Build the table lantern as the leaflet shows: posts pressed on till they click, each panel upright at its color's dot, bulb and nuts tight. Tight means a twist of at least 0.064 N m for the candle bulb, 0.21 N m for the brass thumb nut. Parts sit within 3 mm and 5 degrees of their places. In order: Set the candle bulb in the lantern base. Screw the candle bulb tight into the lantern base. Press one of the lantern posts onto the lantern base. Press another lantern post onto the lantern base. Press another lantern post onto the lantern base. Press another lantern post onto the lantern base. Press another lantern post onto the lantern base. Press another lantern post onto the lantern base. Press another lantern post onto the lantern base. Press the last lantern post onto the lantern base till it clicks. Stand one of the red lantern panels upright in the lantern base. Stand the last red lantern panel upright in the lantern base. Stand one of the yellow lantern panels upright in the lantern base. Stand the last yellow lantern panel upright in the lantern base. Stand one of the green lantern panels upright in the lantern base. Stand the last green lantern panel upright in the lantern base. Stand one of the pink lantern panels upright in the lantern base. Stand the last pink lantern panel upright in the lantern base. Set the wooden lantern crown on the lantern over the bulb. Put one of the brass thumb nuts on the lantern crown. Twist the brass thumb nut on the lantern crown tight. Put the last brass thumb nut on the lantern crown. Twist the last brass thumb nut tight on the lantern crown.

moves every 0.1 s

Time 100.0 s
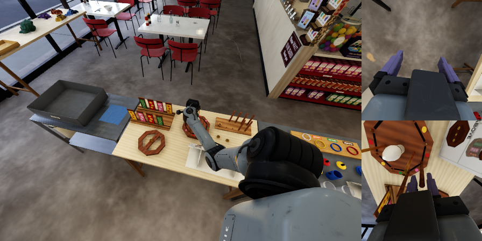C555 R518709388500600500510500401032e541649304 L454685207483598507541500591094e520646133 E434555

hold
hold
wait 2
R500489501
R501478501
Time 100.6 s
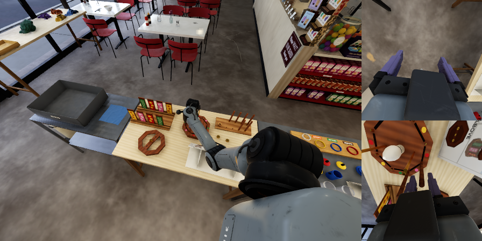C555 R518707387500600500510500401032e542649304 L454685206483598507541500591094e520646133 E434555

R502473502
R504473503
R515476510
R527480517
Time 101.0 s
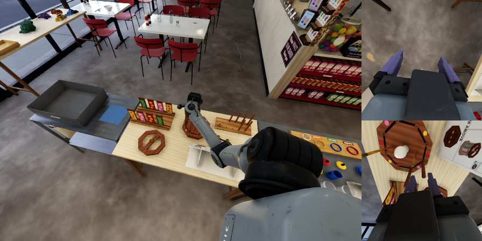C555 R521695390500600500510500401032e548648308 L454685206483598507541500591094e520646133 E434555

R537484522
R543488524
R546493522
R548497520
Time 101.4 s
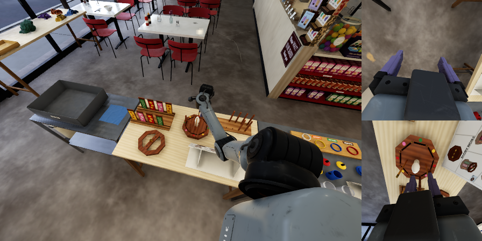C555 R539690400499600500510500401032e553645314 L454685207483598508541500591094e520646133 E434555

R550501516
R551503512
R551505508
R551507505
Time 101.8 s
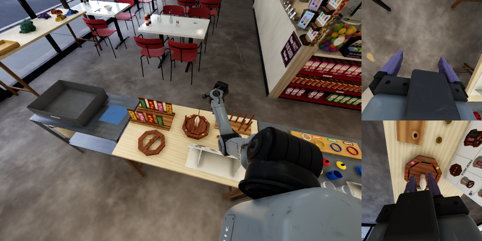C555 R562691405499600500510500401032e557643318 L454685207483598508541500591094e520646133 E434555

R551509501
R552509498
R552509495
R551509492
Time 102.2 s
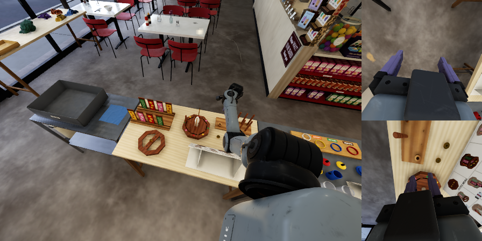C555 R585695404499600500510500401032e562642319 L454685207483598508541500591094e520646133 E434555

R550508491
R550508490
R551509490
R549510490
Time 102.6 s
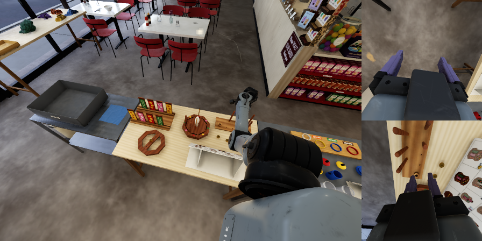C555 R608699400499600500510500401032e569640320 L454685207483598508541500591094e520646133 E434555

R540512492
R530517494
R516523496
R506526499
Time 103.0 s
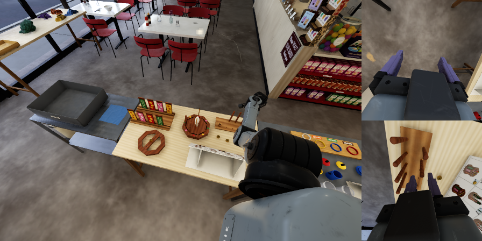C555 R621707397499600500510500401032e574637323 L455685207483598508541500591094e520646133 E434555

R500526500
R500522500
R500513500
hold
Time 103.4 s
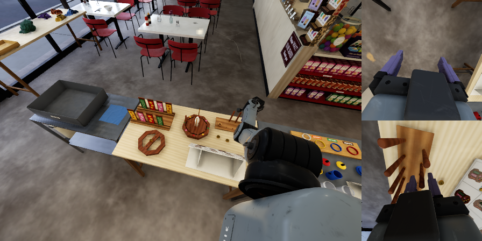C555 R621716397499600500510500401032e574635326 L454685207483598507541500591094e520646133 E434555

hold
hold
R500500500500500500468
hold
hold
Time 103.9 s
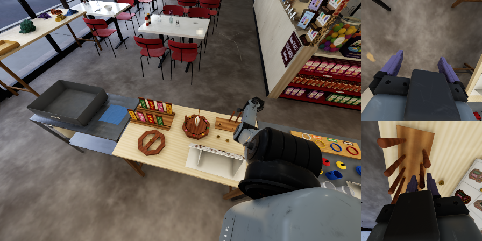C555 R621716397500600500510500401019e574635326 L454685207483598507541500591094e520646133 E434555

hold
hold
hold
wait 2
R500491500
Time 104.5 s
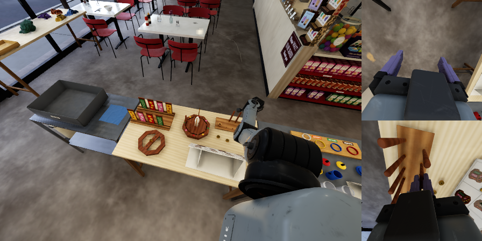C555 R621716397500600500510500401011e574635326 L454685207483598507541500591094e520646133 E434555

R498482500
R488483499
R476487498
R462489497
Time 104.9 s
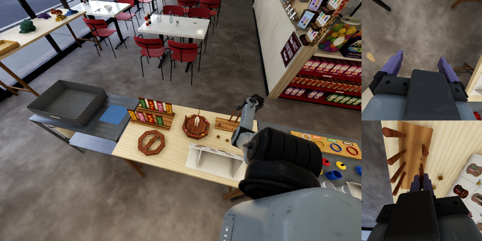C555 R616709397500600500510500401011e571639321 L454685207483598507541500591094e520646133 E434555

R452488497
R447489497
R446491497
R446494496
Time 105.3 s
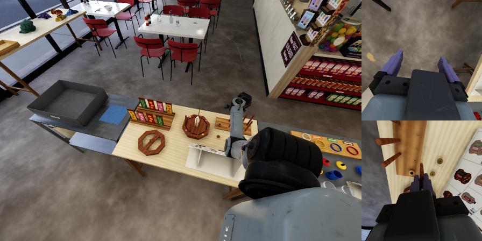C555 R594704395500600500510500401011e563645313 L454685207483598507541500591094e520646133 E434555

R447496494
R447497492
R447498491
R447499489
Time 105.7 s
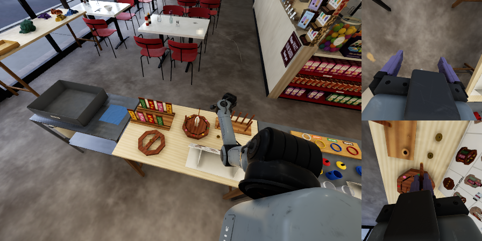C555 R570702392500600500510500401011e558649306 L454685207483598507541500591094e520646133 E434555

R448499487
R449499486
R450499485
R454499486
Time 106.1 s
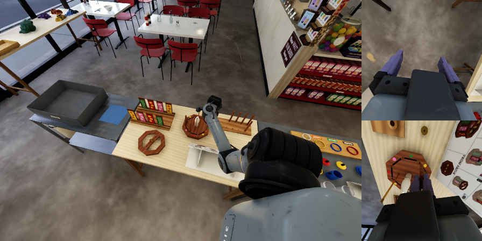C555 R547702386500600500510500401011e555651300 L454685207483598507541500591094e520646133 E434555

R461500487e495503491
R476503492
R489507496
R496506499
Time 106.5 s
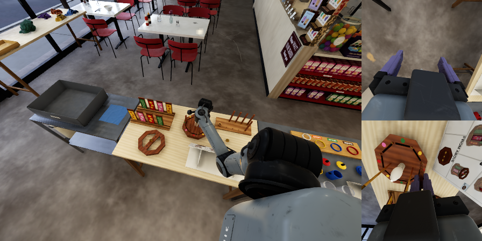C555 R535703382500600500510500401011e553651298 L454685207483598507541500591094e520646133 E434555

hold
hold
hold
R502502500
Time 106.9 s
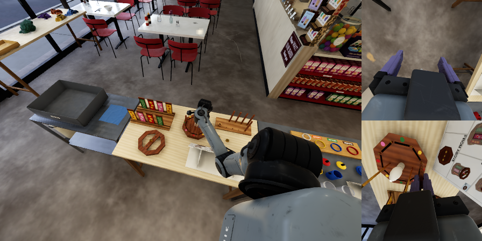C555 R535704382500600500510500401011e552652298 L454685207483598507541500591094e520646133 E434555

R502505501
R501508500
R500509500
R500512500
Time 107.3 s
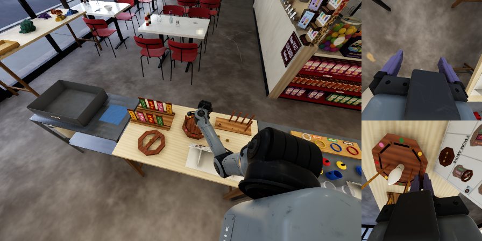C555 R535708382500600500510500401012e550652297 L454685207483598507541500591094e520646133 E434555

R500513500
R500508500
hold
hold
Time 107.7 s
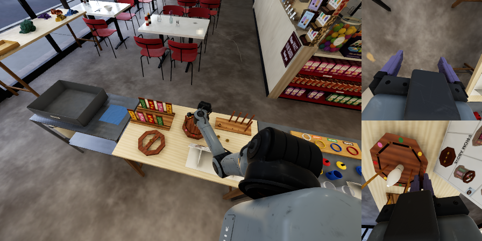C555 R535709383499600500510500401012e549652297 L454685207483598508541500591094e520646133 E434555

R501503499
R501500499
R501499500
hold
hold
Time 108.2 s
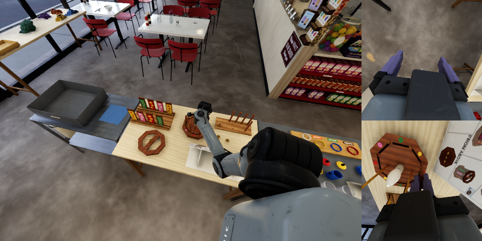C555 R535709382499600500510500401012e549652297 L454685206483598507541500591094e520646133 E434555

R501499500500500499520
hold
hold
hold
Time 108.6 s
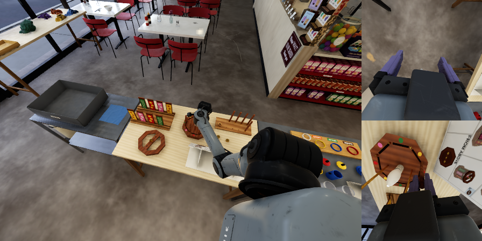C555 R535709382500600500510500400024e549652297 L454685207483598507541500591094e520646133 E434555

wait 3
R500500500
hold
hold
R500489500
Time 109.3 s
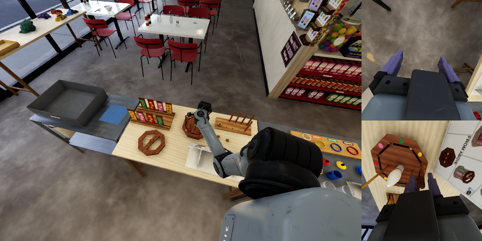C555 R535709382500600500510500401032e550652297 L454685207483598507541500591094e520646133 E434555

R500478500
R502475501
R505478502
R517485508500499501500
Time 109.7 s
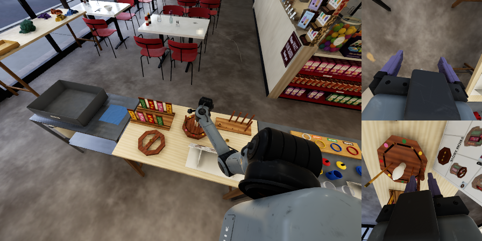C555 R536699383500600500510500401032e556651299 L454685207483598507541500591094e520646133 E434555

R531491514500497500500
R542494517499496500500
R548495519500496500500
R550496518500496500500
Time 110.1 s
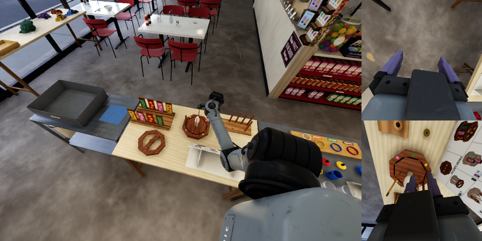C555 R554695390500600500515500401032e558650303 L454685207483598508541500591094e520646133 E434555

R551497515500496500500
R552497513500496500500
R552499511500496499500
R552500508501496499500
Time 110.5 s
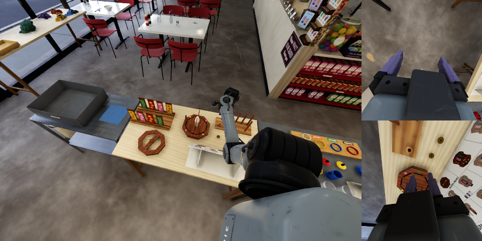C555 R577695396500600499521500402032e562647310 L454685207483598508541500591094e520646133 E434555

R553501505501496500500
R553503502500496500500
R553504501500496499500
R553505498500496499500
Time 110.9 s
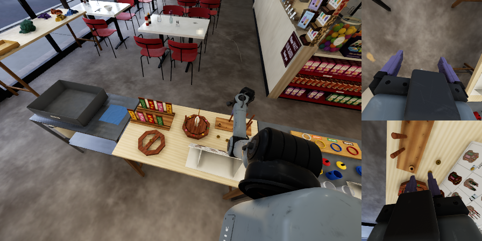C555 R600696397499600500528500404032e567643315 L454685207483598508541500591094e520646133 E434555

R553507496500496499500
R553508495500496499500
R551510495500496500500
R545514496500497500500
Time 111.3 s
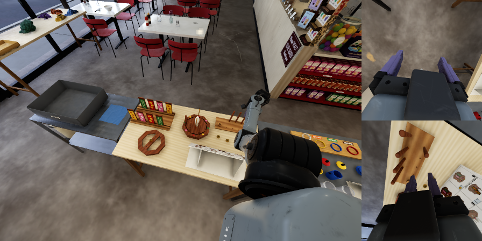C555 R624700395499600499534500406032e576638320 L454685207483598508541500591094e520646133 E434555

R535518497501498499500
R519523498
R506527499
R501527500
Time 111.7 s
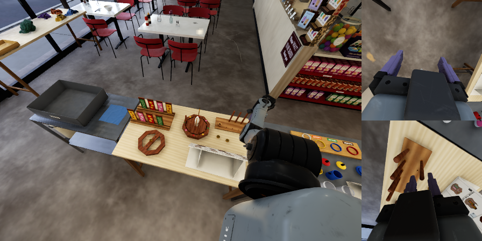C555 R633710394499600500536500407032e581633324 L454685206483598508541500591094e520646133 E434555

R500523500
R500513500
R500504500
hold
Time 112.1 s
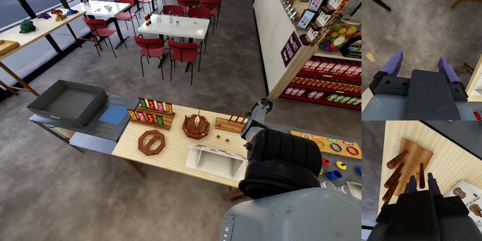C555 R633716394500600500535500406032e582631326 L454685207483598507541500591094e520646133 E434555

R500500500
R500500500500500500468
hold
hold
hold
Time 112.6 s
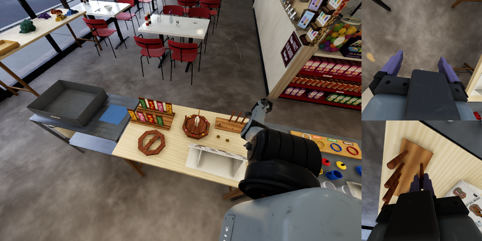C555 R633716394500600500535500407012e582631326 L454685207483598507541500591094e520646133 E434555

hold
hold
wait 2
R500490500
R498481500
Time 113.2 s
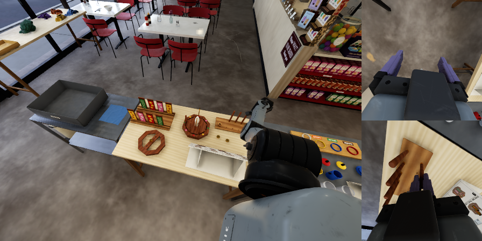C555 R633713394500600500535500406012e581632325 L454685207483598507541500591094e520646133 E434555

R491480499
R481482498
R466486499
R454490502
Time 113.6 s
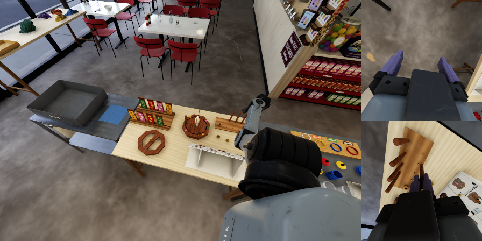C555 R622705394500600501535501406012e575639320 L454685207483598507541500591094e520646133 E434555

R448493504
R448496505
R448498504
R448498504
